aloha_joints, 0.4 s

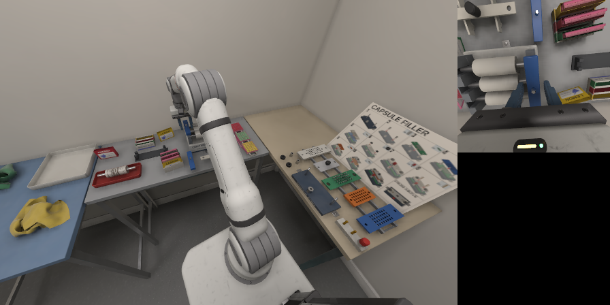R joints 0 38 75 0 67 8, 693 -6 132, 1 0 -100, 16 99 0, 41. Torso joints 452. Camera -6 112 634, 61 -33 -72, -47 -88 0
[0.009, 0.660, 1.310, -0.001, 1.162, 0.148, 0.38, 0.452]

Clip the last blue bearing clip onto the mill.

[0.009, 0.643, 1.293, -0.001, 1.196, 0.147, 0.38, 0.452]
